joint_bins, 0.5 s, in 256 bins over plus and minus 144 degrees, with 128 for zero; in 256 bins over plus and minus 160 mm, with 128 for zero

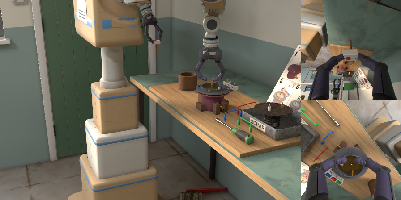R joints 100 57 -120 119 -68 -6 15, 309 -356 154, 0 0 -100, -71 70 0, 18, tips 0 -18 130, 0 17 131. L joints 84 71 -91 123 -59 6 -23, 331 269 219, 13 -46 -88, 97 26 0, 31, tips 0 24 146, 0 -23 146. Torso joints 627. Base. Camera -440 -1599 591, 34 88 -34, 93 -37 -1

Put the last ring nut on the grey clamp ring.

128 128 128 128 128 128 128 56 128 121 134 128 136 134 128 128 128 128 128 128 128 32 128 128 128 128 128 128 128 128 128 128
